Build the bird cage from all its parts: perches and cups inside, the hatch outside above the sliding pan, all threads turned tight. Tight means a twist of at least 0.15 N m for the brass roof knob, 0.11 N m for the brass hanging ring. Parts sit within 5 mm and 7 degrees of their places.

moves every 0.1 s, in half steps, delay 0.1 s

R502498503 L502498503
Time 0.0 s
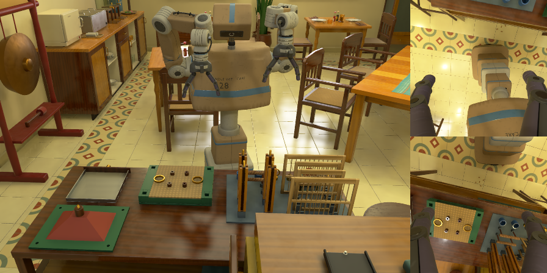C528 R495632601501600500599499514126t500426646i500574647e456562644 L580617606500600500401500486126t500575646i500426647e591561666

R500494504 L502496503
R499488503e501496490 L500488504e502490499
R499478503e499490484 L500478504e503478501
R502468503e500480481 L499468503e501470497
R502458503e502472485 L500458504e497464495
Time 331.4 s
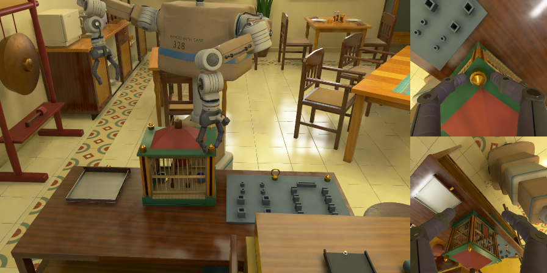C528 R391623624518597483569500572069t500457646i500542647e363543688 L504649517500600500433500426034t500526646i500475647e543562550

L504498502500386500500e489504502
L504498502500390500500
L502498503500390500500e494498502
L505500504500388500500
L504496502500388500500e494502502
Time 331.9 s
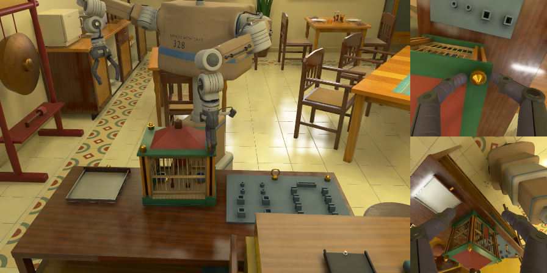C528 R391623624518597483569500572069t500457646i500542647e363543688 L504650517500600500529500404034t500526646i500475647e543562550

L504496502500388500500e488496503
L502498503500388500500
L502498503500388500500e491506501
L505500504500388500500e494502502
L504498502500388500500e494498502
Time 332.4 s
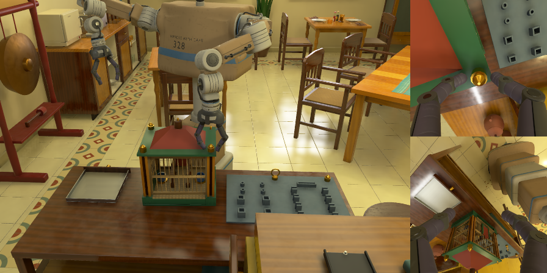C528 R391623624518597483569500572069t500457646i500542647e363543688 L504650517500600500597500476034t500526646i500475647e543562550

L504496502500388500500
L502496503500390500500e491502501
L504500502500390500500e489500502
L504498502500388500500
L503498505500390500500t500495500i500505500e496504500
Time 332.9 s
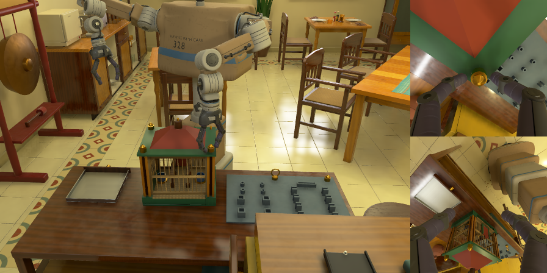C528 R391622624518597483569500572069t500457646i500542647e363543688 L504650517500600500570500571034t500526646i500475647e542561551

L503498505500412500500
L502496503500436500500t500495500i500505500
L504498502500466500500t500495500i500505500
L504498502500488500500t500495500i500505500
Lt500498500i500502500
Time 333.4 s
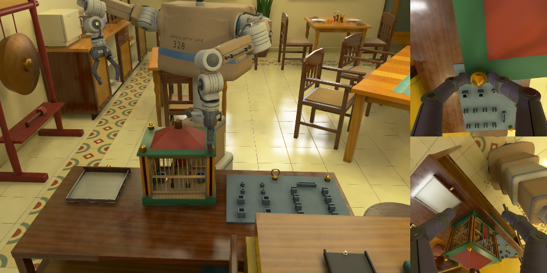C528 R391623624518597483569500572069t500457646i500542647e363543688 L504650517500600501507499600023t500520646i500480647e543563550

Lt500496499i500506498
L504498502498506501500t500492497i500512495
L504498502498524501500t500489495i500517493
L502498503500548500500i500516494
L502498503500576500500t500489496i500516494e486486504
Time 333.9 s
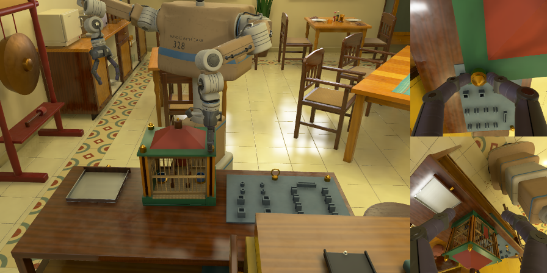C528 R391623624518597483569500572069t500457646i500542647e363543688 L504650517500600500513500599019t500518646i500483646e543563550

L502498503500598500500
L503496505500608500500
L503496505500610500500
L505498504500612500500
L505498504500612500500e494498502
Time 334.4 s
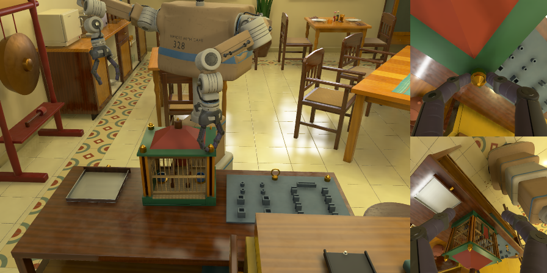C528 R391623624518597483569500572069t500457646i500542647e363543688 L504650517500600500585500553019t500518646i500483646e542558551

L505496504500612500500
L505498504500610500500e489502502
L505498504500610500500e491506501
L505498504500610500500e491504501
L505498504500612500500e491504501
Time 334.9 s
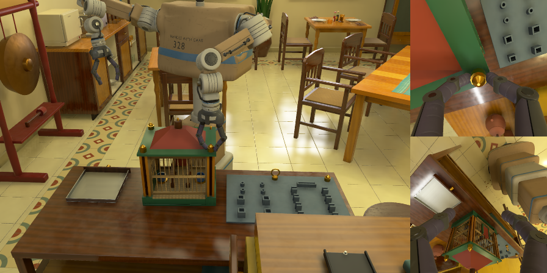C528 R391623624518597483569500572069t500457646i500542647e363543688 L504650518500600500589500455018t500518646i500483646e542557551

L505498504500610500500
L504498502500612500500e491506501
L504498502500610500500e493510500
L505498504500612500500e493510500
L504498502500612500500
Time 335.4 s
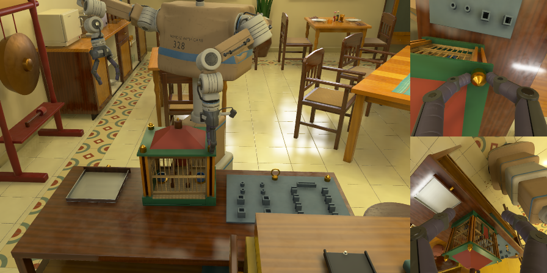C528 R391623624518597483569500572069t500457646i500542647e363543688 L504650518500600500506500400018t500518646i500483646e542557551

L504498502500610500500e491504501
L504498502500608500500
L504498502500610500500e491506501
L504498502500610500500
L504498502500610500500e491508501
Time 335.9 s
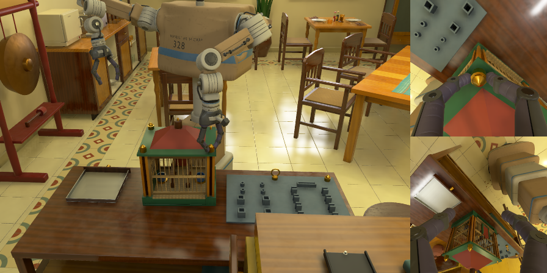C528 R391623624518597483569500572069t500457646i500542647e363543688 L504650517500600500417500444018t500518646i500483646e542557551

L504498502500610500500
L504498502501612502500e491506501
L504498502500608500500t500491497i500512496e493508500
L504498502500586500500t500497499i500504499
L504498502500562500500t500501500i500499500
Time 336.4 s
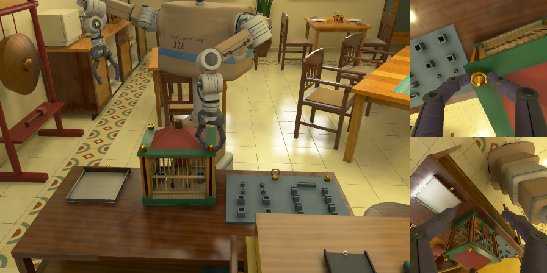C528 R391623624518597483569500572069t500457646i500542647e363543688 L504650517500600500409500542018t500518646i500483646e542558551

L504498502500534500500t500503500i500497500
L504498502500508500500t500505500i500495500
L503496501500480500500t500506500i500493500
L503496501500452500500i500495500
L504498502500422500500t500502500
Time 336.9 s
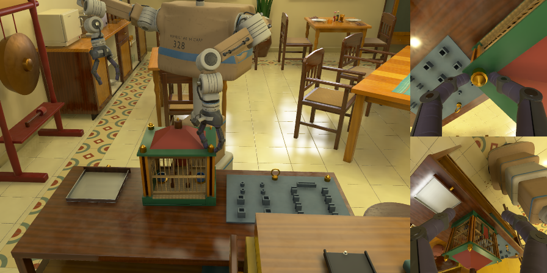C528 R391623624518597483569500572069t500457646i500542647e363543688 L504650517501600500421500561030t500524646i500478647e541557551

L502498503498400501500
L502498503498392501500
L505498504500390500500
L504498502500390500500e491514501
L502498503500388500500e489506502
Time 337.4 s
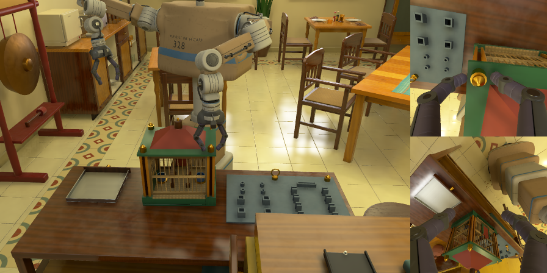C528 R391623624518597483569500572069t500457646i500542647e363543688 L504650517500600500403500477034t500526646i500475647e543561550

L502498503500388500500e489500502
L502498503500388500500
L503498505500388500500e490504504
L505498504500388500500e492500503
L504496502500390500500e494496502
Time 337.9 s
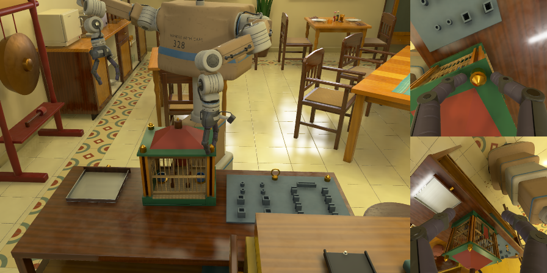C528 R391623624518597483569500572069t500457646i500542647e363543687 L504650517500600500471501404034t500526646i500475647e543562550

L504496502500388500500
L502498503500390500500e491504501
L502498503499390498500
L502498503500388500500e492500503
L503498505500390500500e492498503
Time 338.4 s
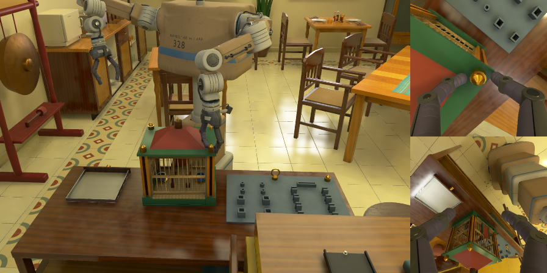C528 R391622624518597483569500572069t500457646i500542647e363543687 L504650517500600500567500426034t500526646i500475647e543562550

L505496504500390500500
L504496502500390500500e493504500
L504500502500386500500e494496502
L502498503500390500500
L502498503500388500500e496502500
